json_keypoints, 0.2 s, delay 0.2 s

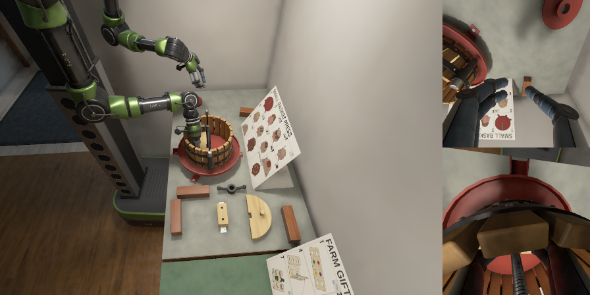R 389 -134 112, 1 13 -99, -26 96 12, 7, tips 0 -12 145, 12 12 146, -12 13 146. L 394 166 242, 41 -7 -91, 18 98 0, 27, tips 0 23 145, 12 -22 146, -12 -22 146. Base. Camera 520 -830 950, -2 63 -78, 100 4 1
{"right": {"points": [387.0, -149.8, 231.0, 392.3, -147.0, 110.3, 385.1, -120.8, 113.7], "thumb": [0.0, -12.0, 144.8], "index": [11.5, 12.4, 145.9], "middle": [-11.5, 12.8, 146.4]}, "left": {"points": [344.3, 175.0, 350.6, 398.3, 189.4, 241.8, 389.9, 142.7, 241.8], "thumb": [0.0, 22.9, 145.4], "index": [11.5, -21.8, 146.5], "middle": [-11.5, -21.6, 146.3]}, "base": [0.0, 0.0, 0.000]}

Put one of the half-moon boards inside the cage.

{"right": {"points": [387.0, -150.0, 229.5, 393.8, -152.7, 108.2, 383.6, -115.5, 113.0], "thumb": [0.0, -19.7, 144.9], "index": [11.5, 19.6, 146.0], "middle": [-11.5, 19.8, 146.7]}, "left": {"points": [344.4, 174.9, 350.6, 398.4, 189.4, 241.8, 390.0, 142.6, 241.8], "thumb": [0.0, 22.8, 145.4], "index": [11.5, -21.9, 146.4], "middle": [-11.5, -21.7, 146.2]}}
